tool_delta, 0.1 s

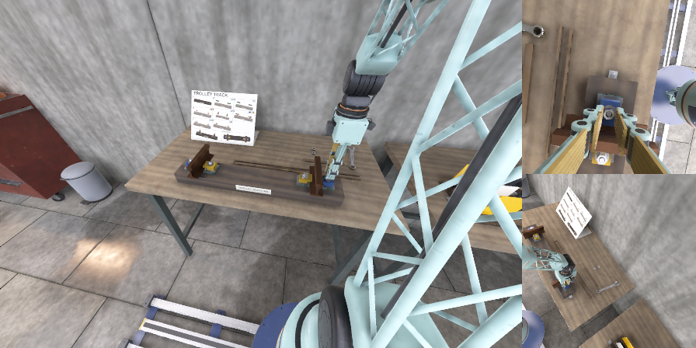R 282 459 531, 0 100 0, -19 0 -98, 23. Base. Head -20 42. Camera 597, 0 66 75, 100 0 0

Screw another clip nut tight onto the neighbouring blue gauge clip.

R500500500500500459500 B500500500
